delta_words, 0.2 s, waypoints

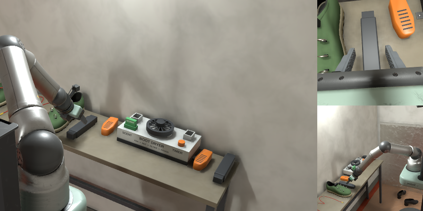R -268 900 1527, 28 77 57, 90 0 -43, 64. Base. Camera 975, 5 46 89, 100 -10 0

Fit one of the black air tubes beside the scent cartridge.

R down 1 away 1 tipaway 0 B500500500
